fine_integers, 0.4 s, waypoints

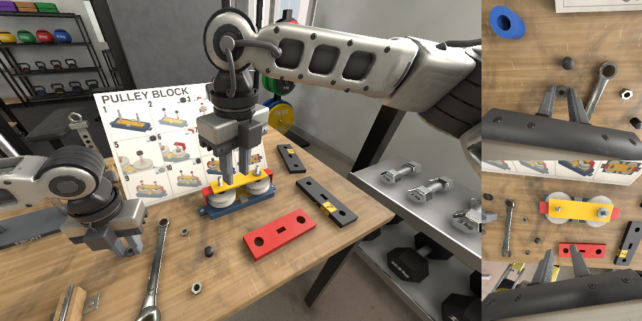R 388 7 163, 1 0 -100, 67 -74 0, 30. L 322 234 12, 0 0 -100, 17 -99 0, 23. Base. Head 0 36. Camera 128 -1 379, 81 0 -58, -1 -100 0
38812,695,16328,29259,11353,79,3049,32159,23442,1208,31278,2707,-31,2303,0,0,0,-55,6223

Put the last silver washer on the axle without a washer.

28179,6260,12899,28465,13271,-75,3049,32153,23463,1237,31274,2713,-14,0,-19,-3,1,-39,6212
